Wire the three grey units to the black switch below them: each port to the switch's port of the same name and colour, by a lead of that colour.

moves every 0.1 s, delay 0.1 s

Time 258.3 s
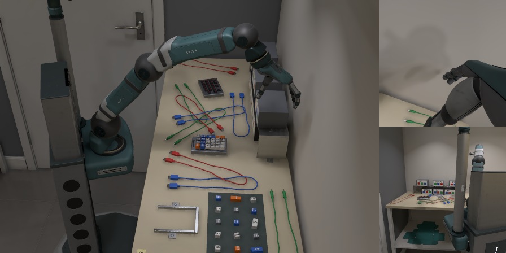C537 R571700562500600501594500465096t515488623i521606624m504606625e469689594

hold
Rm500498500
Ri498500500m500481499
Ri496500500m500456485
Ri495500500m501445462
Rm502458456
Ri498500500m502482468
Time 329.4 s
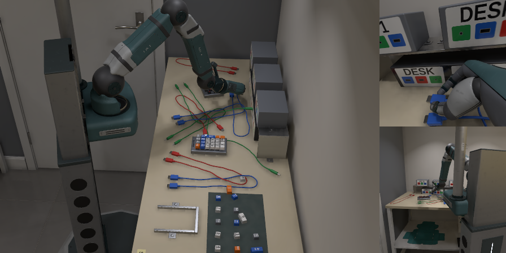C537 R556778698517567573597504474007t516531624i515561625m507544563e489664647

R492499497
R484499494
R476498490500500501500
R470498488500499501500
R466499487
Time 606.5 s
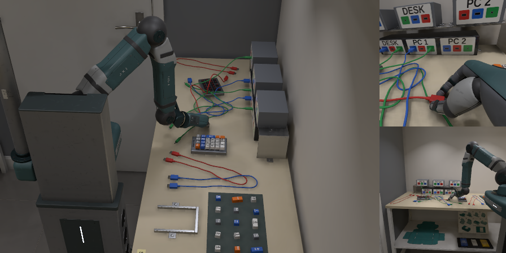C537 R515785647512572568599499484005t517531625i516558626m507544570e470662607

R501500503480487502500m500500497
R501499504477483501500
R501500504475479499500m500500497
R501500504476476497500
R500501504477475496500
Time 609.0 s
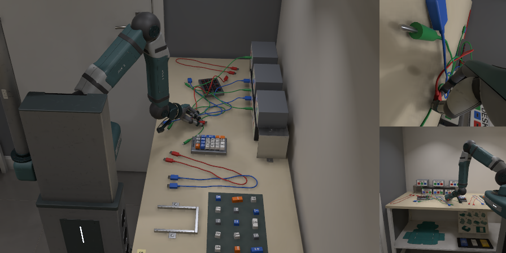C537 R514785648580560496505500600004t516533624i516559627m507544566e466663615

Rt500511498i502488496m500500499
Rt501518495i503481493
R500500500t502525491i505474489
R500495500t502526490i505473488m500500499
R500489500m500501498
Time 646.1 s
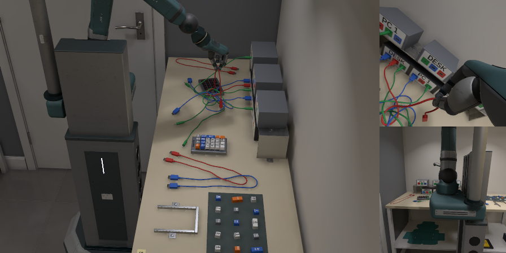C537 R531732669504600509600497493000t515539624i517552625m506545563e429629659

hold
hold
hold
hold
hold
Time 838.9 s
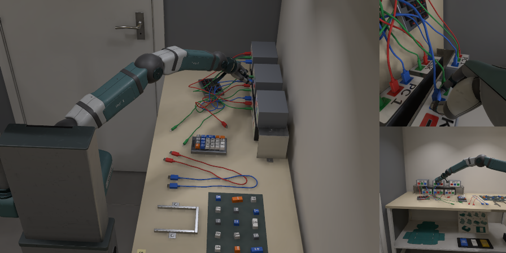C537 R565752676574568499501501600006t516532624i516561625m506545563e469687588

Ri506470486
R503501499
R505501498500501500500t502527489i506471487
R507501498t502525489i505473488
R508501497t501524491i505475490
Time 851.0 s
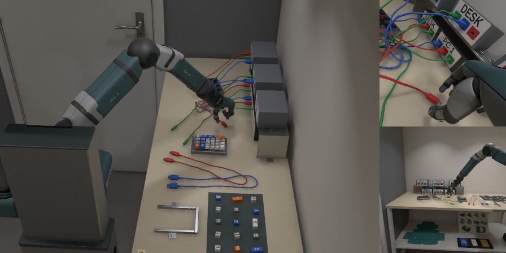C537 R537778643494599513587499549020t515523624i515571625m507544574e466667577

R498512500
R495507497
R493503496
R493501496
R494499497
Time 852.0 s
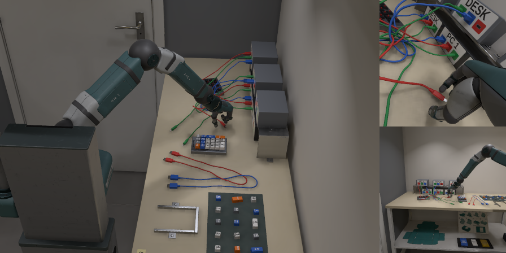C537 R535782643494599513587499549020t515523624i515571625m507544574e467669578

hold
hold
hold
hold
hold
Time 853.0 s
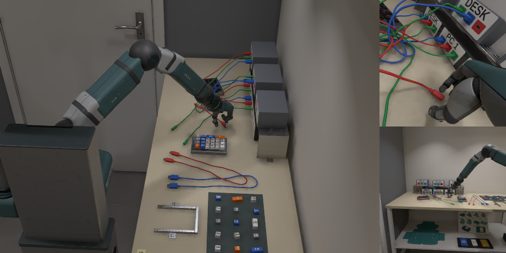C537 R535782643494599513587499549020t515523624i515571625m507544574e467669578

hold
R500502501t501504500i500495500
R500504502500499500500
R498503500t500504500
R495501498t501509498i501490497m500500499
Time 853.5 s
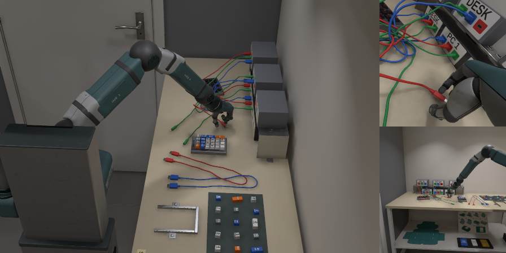C537 R535783643494599513587499550014t515526624i515567626m507544574e467670578

R494500496t500501500i500499500m500500501
R494501497t500503499i500495499m500500499
Rt500502500i500496500m500500498
Rt499498501i499503501m499500501
Ri499506501
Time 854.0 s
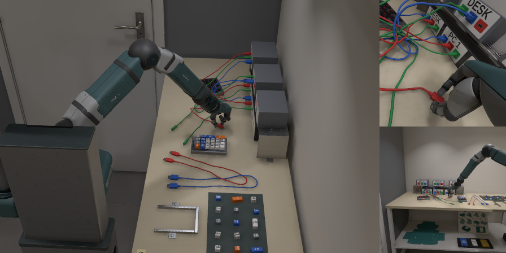C537 R533783642494599513587499550006t516531623i516561625m507543572e466669578

Ri499507501
Ri500505500
Ri500503500
hold
hold
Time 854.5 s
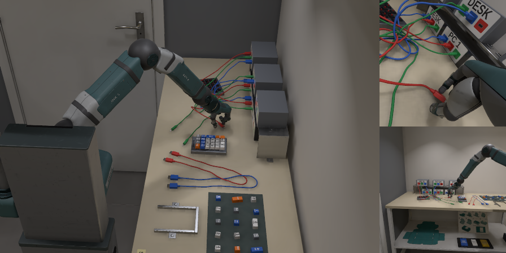C537 R533783642494599513587499550013t515528624i515568625m506544575e466669578

Ri499500500
Ri499499500
hold
R499501499i500498500
R499502499
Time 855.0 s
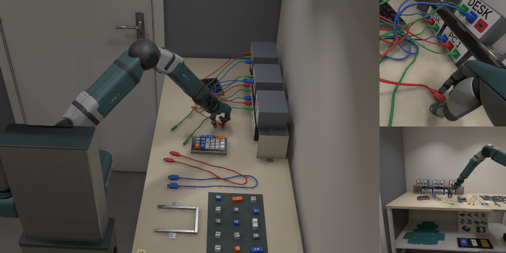C537 R533783642494599513587499550013t515528624i515568625m506544575e466669578

Ri500498500
Ri500498500
Ri500497500
hold
hold
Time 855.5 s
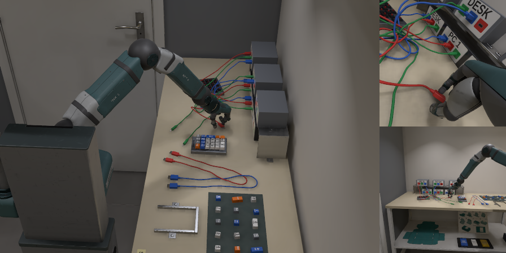C537 R533783642494599513587498550012t515528624i515566626m506543575e466669578

hold
Rt500504500i500495500
Rt500505500i500494500
Rt500505500
Rt500505500i501495500
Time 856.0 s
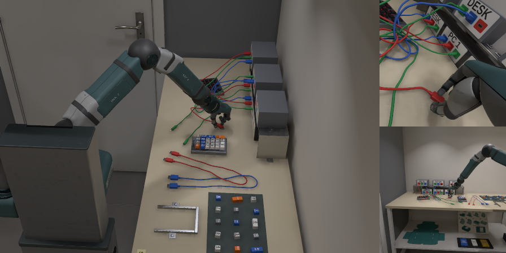C537 R533783642494599513587498550006t515531624i515561626m506543575e466669578

Rt500504500i501494500
Rt500504500i501494500
Rt500505500i500499499
Rt500505500
Rt500505500i500500499
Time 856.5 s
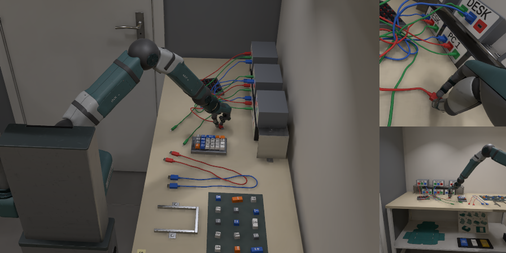C537 R533783642494599513587498550000t515538625i516559626m506544575e466669578

Rt500505500
Rt500503499i500495499m500500499
Rt500505498i501492498m501500497
hold
Rm500500497
Rm500500497
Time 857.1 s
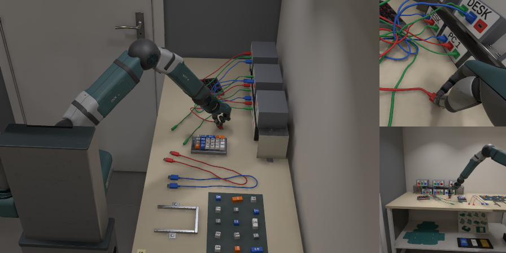C537 R533783642494599513587498550000t515543624i516557625m506544571e466669578

Rt500502499
Rt500500499i501496498
R499503500t500495500i500499499m500500502
R500504500t500492501i500503500m500499504
R500505500t499491502
R500505500t499490502i499504501m500500502
R500506500t499490502i499504501
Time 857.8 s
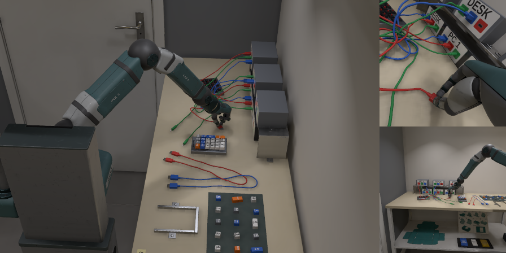C537 R533783642494599513587498550000t516540623i516557625m506543573e467669578

R500507500t499489502i499503501
hold
R500506500t499492502i500499500
hold
Rt499500500
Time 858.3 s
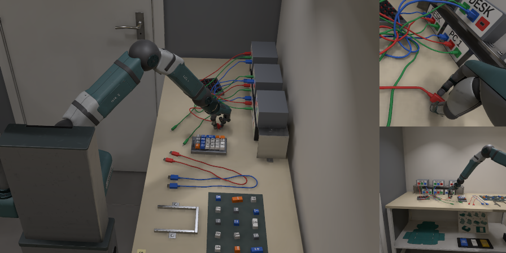C537 R533785642494599513587499550009t515528625i515561626m507543574e467670578

R500502500t500501500
Rt500502500
Rt500503499
Rt500504499
Rt500509499i501494500
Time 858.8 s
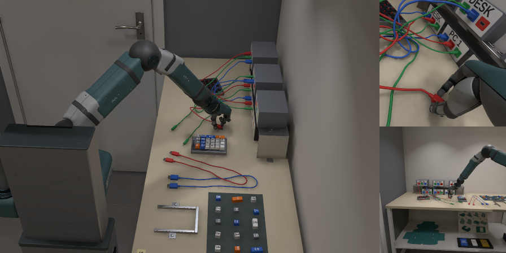C537 R533785642494599512587499550008t515529625i515560626m506543574e467670578

Rt500508499
Rt500504499i500497499
Rt501508497i501494497m500500498
Rt501509497i501493497m500500497
Rt500511498i501492498m500500497
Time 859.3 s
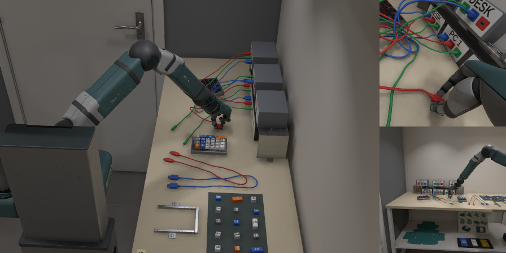C537 R533785642494599512587499550005t515531625i516558625m507544573e467670578

Rm500500497
Rm500500497
hold
Rt501510497m500500497
hold
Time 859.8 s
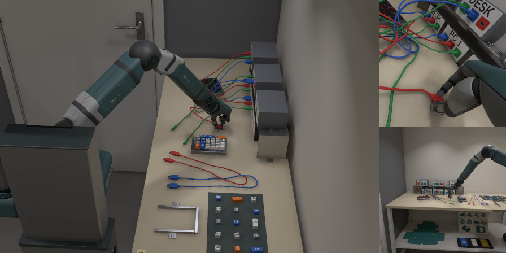C537 R533785642494599513587499550005t515531625i516558626m507544568e467670578

R500502501499499499500m500500497
R500501501497495498500
R500501502495491496500
R500501502492486493500
R499501502490481491500
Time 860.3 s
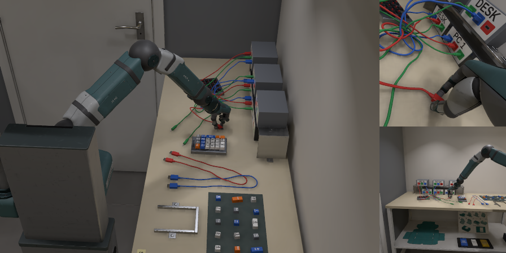C537 R533785642497600507582499557005t516531625i516558626m507544565e467670579

R498501503488477488500
R497501503487474486500
R496502502487473484500
R495502501489474482500
R495503500490474480500
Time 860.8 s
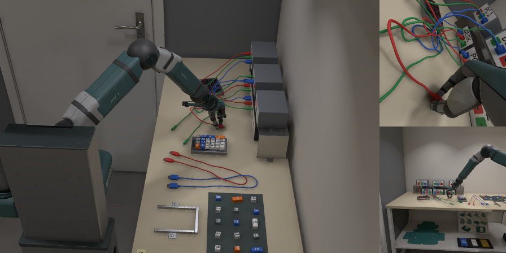C537 R533784643521597489551499586004t516532625i516559626m507544565e465670580

R495503500491475478500t499508498m500501499
R496504500492477477500
R496504499494479476500
R496504499496482476500
R496504499497486478500
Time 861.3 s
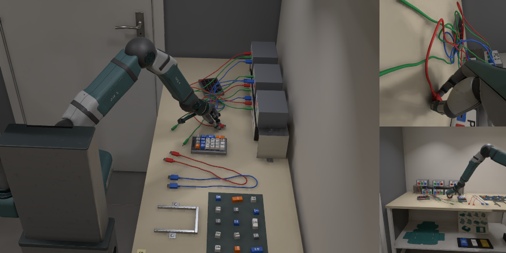C537 R532785642560579493512499599005t515532625i516559626m507545565e463669581

R497503499499490482500
R498502499499493487500
R499501500499496492500
R499501500t500507498i501492497
Rt500505499i501494498m500499501
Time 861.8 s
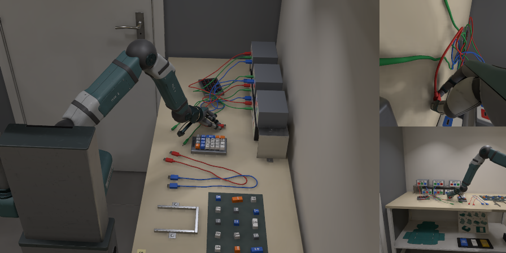C537 R532785642578563501498501600005t515532625i516559626m507545565e464672583

R500500500m500499502
hold
Rt500508498i501492497m500500502
Rt500512497i502488496m499500500
R500499500i502488496m500501498
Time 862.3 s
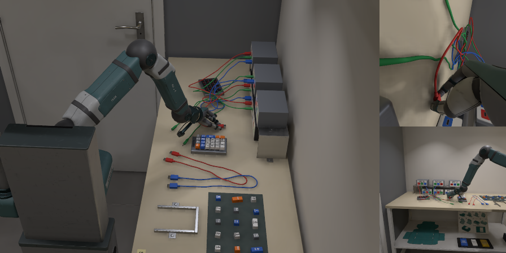C537 R532785642578563501498501600004t515532625i516558626m507544567e464672583

R500493500t501513496i502488496m500500497
R500487500m500500497
R500481500
R500478500
R500479500
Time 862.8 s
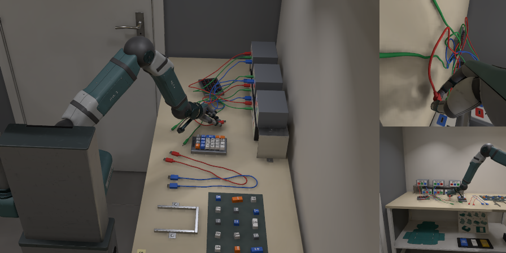C537 R532778642578562501498501600004t515532625i516558626m506544563e462667581

R500484500
R500492500
R500497500
hold
hold
R500506500
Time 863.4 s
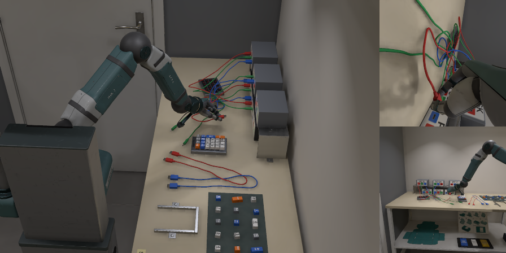C537 R532774642578562501498501600004t515532625i516558626m506544563e460664580

R500511500
R500515500
R500514501
R500515500
R500514500
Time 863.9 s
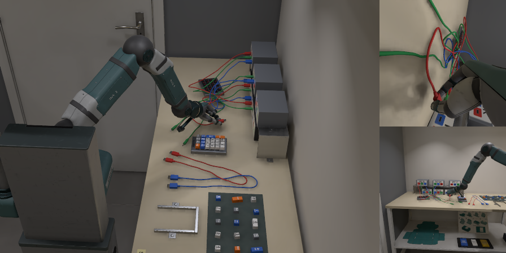C537 R532780643578563501498501600004t515532625i516558626m506544563e462667581

R500514500
R499512500
R499508500
hold
Rt501513496i502487495m500501499
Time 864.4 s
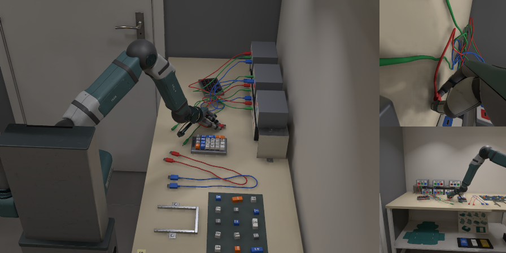C537 R532785642578562501498501600004t515532625i516558626m506544563e464672583

Rt502516495i503484494
Rt502517495i503483494
Rt502516495i503484494
Rt502515496i502486495
R500501500500500499500t502514496i502487495
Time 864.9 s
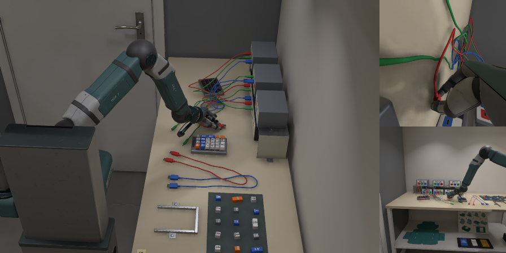C537 R532785642578562501498500600004t515532625i516558626m506545563e464672583

R499501500500499498500t502512497i502488496
R499501500500498496500t502511497i502490497
R499502500500498494500t501511497
R499502499500497493500t501510497i501491497
R499502499500498494500
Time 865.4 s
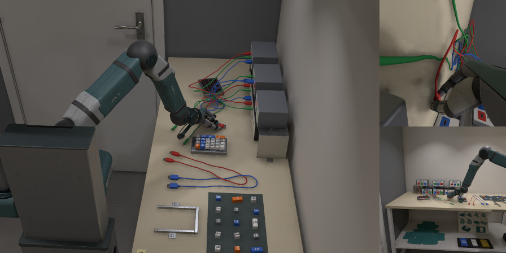C537 R532785642583556504495500600005t515532625i516558626m506545563e464673584

R500502500500498495500t501509498
R500501500500499496500m500500501
Ri501492497
hold
Rt501507498i501494498m500499501
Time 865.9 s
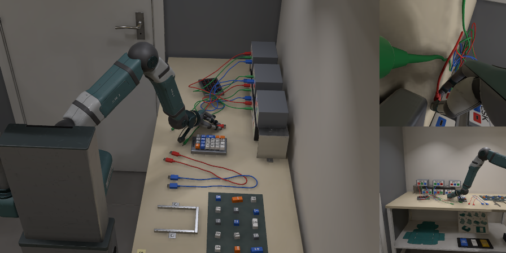C537 R532786642586552505493501600005t515532625i516558626m506545563e465675585

Rt501506499i501495499m500499502
Rt500507498i501493498m500499503
Rt501511497i502488496m500500502
R500499500t501512496m500500499
R500492500i502487496m500501498
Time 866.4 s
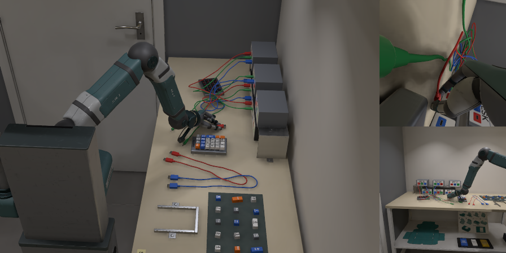C537 R532786642586552505493501600004t515532625i516558626m506544566e465675585

R500484500m500501498
R501474502m500501498
R502470503
R503472503
R503479502
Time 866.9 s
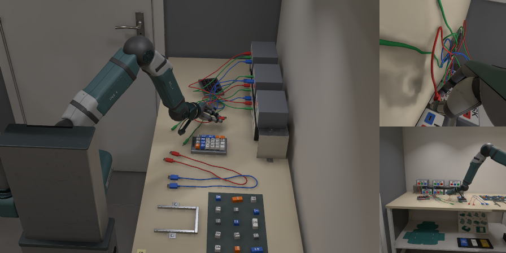C537 R532775643586552505493501600005t515532625i516558626m507545563e462668582

R502488501
R501495501
hold
hold
R503493506500500501500
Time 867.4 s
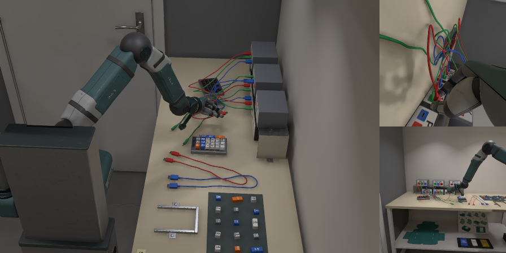C537 R533771644586552505493501600005t515532625i516558626m507545563e460664580

R507483513500500503500
R511473521500501505500
R514466527500501507500
R520465532500502508500
R526468534499502508500
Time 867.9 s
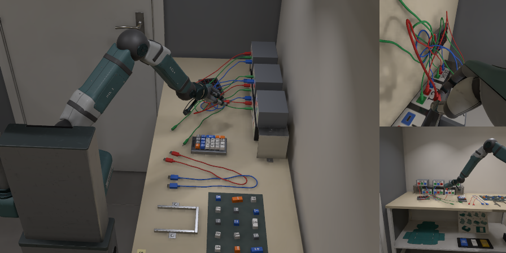C537 R538760653581558504495500600005t515532625i516558626m507545563e458661579

R532476534499503507500
R534485530500503505500t501515496i502486495
R531494522500502503500t502517495i503484494
R524501513500502501500t502520494i503481492
R513503505t502522493i504479491
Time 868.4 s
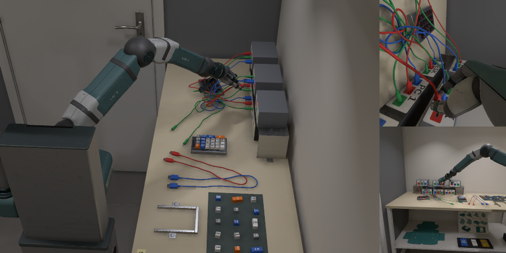C537 R554751667575566500499501600004t515532625i516558626m507545563e462669583

Rt502520493i504481492
Rt501513496i502488495
Rt501512497i501488496
R500500501t502512497
hold
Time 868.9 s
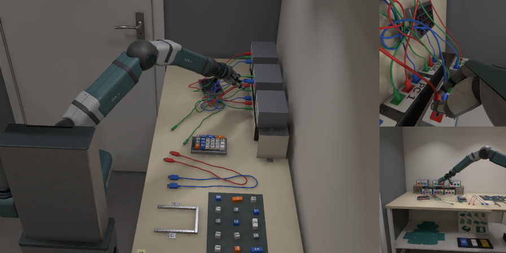C537 R556752667575566500500501600005t515532625i516558626m507545563e464672584

hold
R503500500501501501500
R506500500502503503500
R507500500502504504500
R507500499501504505500
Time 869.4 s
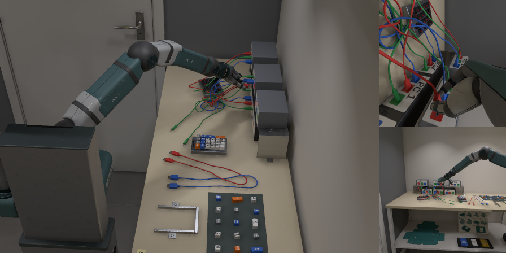C537 R558752668574568499502499600005t515532625i516558626m507545563e465673584

R508499499501504504500
R508499500502503504500
hold
R501500500500501501500
hold
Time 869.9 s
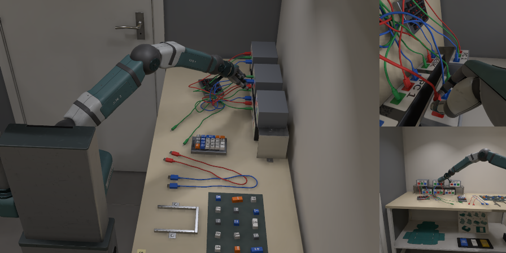C537 R560752667569572497507498600005t515532625i516558626m507545563e467676584

hold
R501499500
R501498500
R502498500
R503499500
R503500500
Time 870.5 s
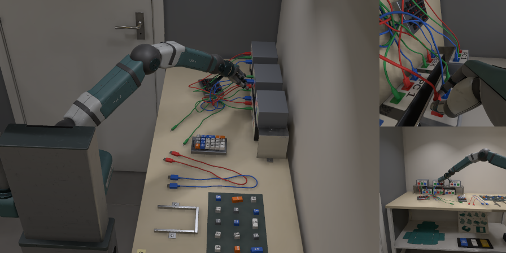C537 R561752667569572496508498600005t515532625i516558626m507545563e467676584

R503500499
R503500499500501500500
R504500499
Rt502515495i503486494
Rt502518494i503484493
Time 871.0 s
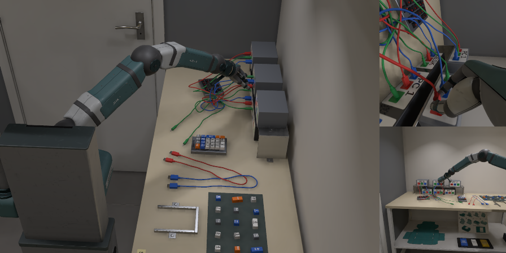C537 R562751667569572496508498600005t516532625i516558626m507545563e467677584

Rt501520493i503482492
Rt501522492i503479491
Rt502527489i505474488
R503501499t504537482i507465480
R503501499t504537482i506464479
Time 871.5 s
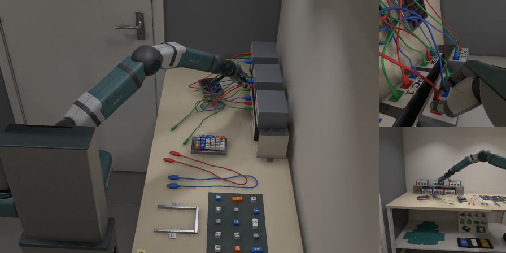C537 R562752667569572496508498600004t516533625i518558625m507545563e467678584

R504501498
R505501498
hold
hold
hold
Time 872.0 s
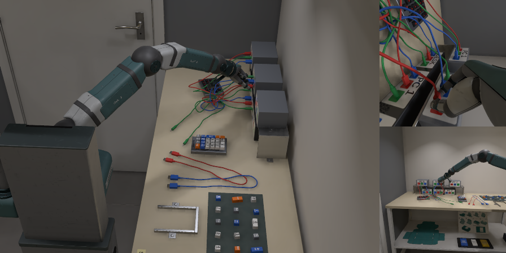C537 R563752667569572496508498600003t517534625i516557625m507545563e468678584

R504500498
R505500497
R506500497500501500500
R507501497
hold
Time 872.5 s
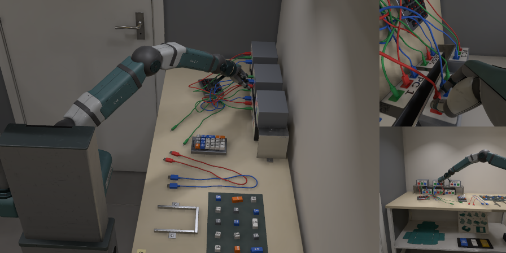C537 R563751667569572496509498600003t517534624i516558625m507545563e468678584

R506501497
hold
hold
R506501496
R507501495t502536482
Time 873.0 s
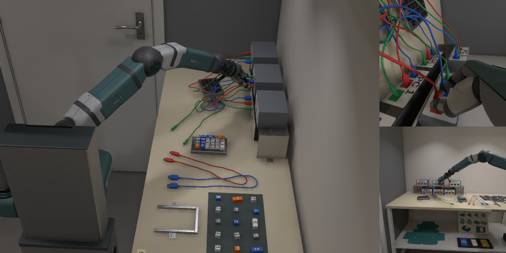C537 R563752667569572496509498600003t517534624i516558625m507545563e468679584

R508501495
hold
R508501496501501500500
hold
hold
